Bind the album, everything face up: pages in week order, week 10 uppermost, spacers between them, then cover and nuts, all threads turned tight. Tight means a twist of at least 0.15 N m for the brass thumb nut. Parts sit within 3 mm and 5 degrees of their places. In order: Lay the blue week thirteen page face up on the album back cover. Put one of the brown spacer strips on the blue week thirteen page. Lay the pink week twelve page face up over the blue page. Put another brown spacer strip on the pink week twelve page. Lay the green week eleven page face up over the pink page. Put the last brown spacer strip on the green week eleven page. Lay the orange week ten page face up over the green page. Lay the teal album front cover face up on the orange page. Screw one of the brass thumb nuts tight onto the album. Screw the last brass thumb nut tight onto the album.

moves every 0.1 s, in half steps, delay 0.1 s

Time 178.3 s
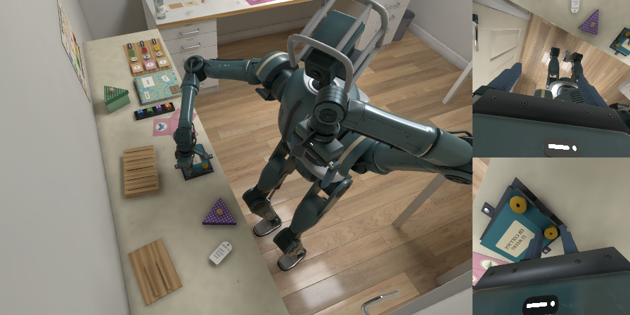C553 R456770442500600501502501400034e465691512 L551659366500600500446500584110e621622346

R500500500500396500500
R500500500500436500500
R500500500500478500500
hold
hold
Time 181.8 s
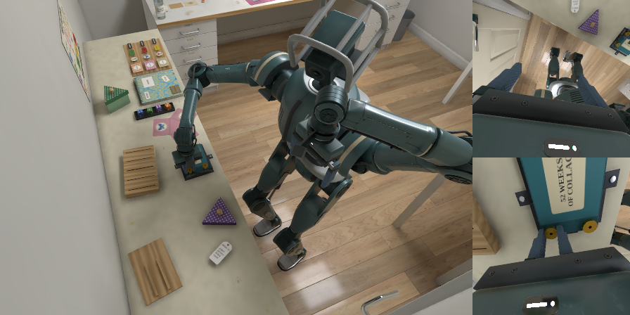C553 R457770442500600501598500517022e468701514 L551659366500600500446500584110e621622346

R498500499500522500500
hold
hold
R500500500500500500511
hold
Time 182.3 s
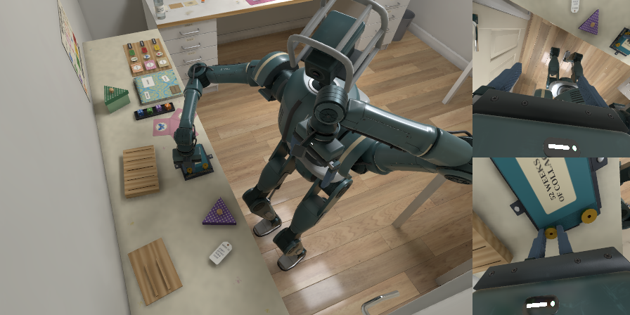C553 R457770442500600501599500513022e468701514 L551659366500600500446500584110e621622346

hold
hold
R500500500500490500500
R500500500500448500500
R500500500500406500500
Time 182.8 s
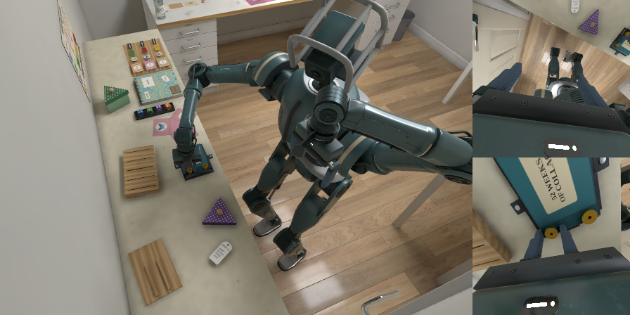C553 R457770441500600501596500530033e468701514 L551659366500600500446500584110e621622346

R500500500500386500500
R500500500500382500500e496484499
R500498500499382502500
R500498500499382502500
R500500500500382500500
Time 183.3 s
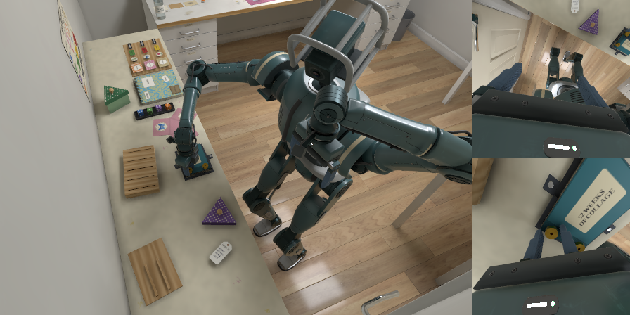C553 R457770442500600500517500599033e467698514 L551659366500600500446500584110e621622346

R500500500500382500500
R500502500500382500500
R500500500500382503500e495486496
R500500500499382502500
R500500500500382500500
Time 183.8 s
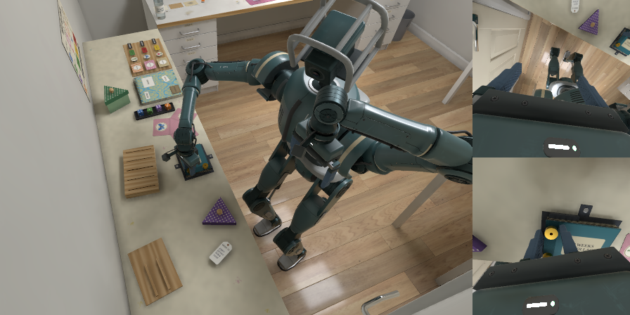C553 R457770442500600500412500548033e466695513 L551659366500600500446500584110e621622346

R500500500500382500500
R500500500500382500500
R500500500499382502500
R500500500499382502500e497488497
R500500500502382501500
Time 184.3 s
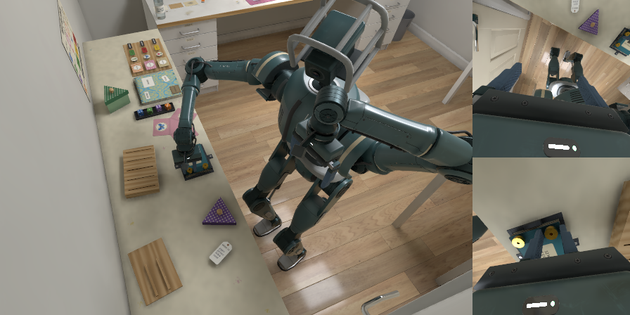C553 R456770442500600500413500452033e465693513 L551659366500600500446500584110e621622346

R500500500502382501500
R500500500500382500500
R500500500500382500500
R500500500500382500500e497488497
R500500500500382500500
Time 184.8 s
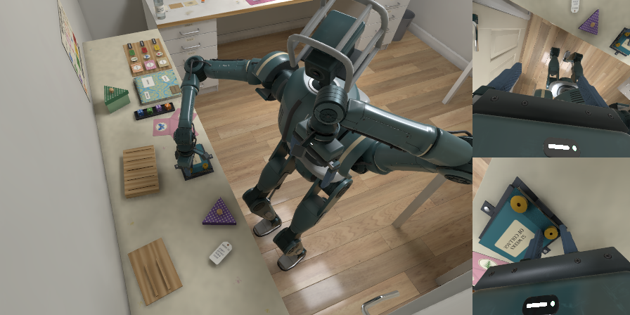C553 R456770442500600501506501400033e465691512 L551659366500600500446500584110e621622346

R500500500500380500500
R500500500500388500500
R500500500500432500500
hold
R500500500500496500500
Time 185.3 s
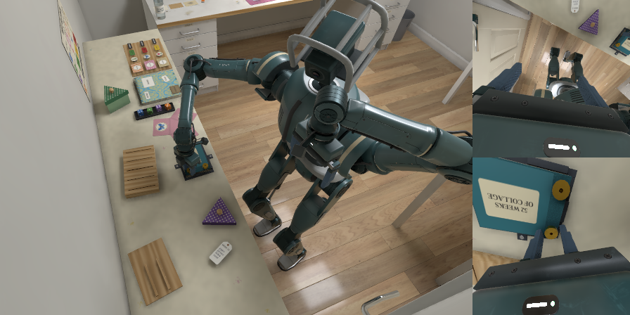C553 R456770442500600501573500431033e465690512 L551659366500600500446500584110e621622346

hold
hold
R500500500500502500467
hold
hold
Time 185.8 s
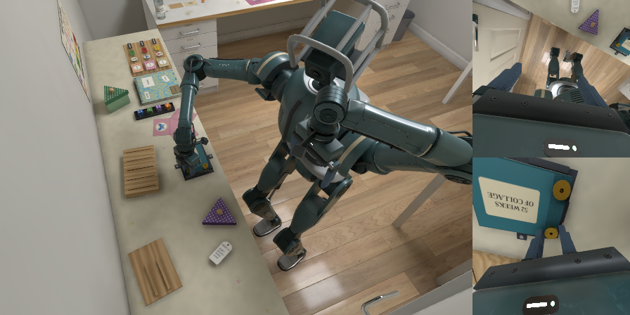C553 R456770442500600501573500431024e465690512 L551659366500600500446500584110e621622346

hold
R500500500500508500500
R500500500500550500500
R500500500500594500500e500500500
R502502501500614500500
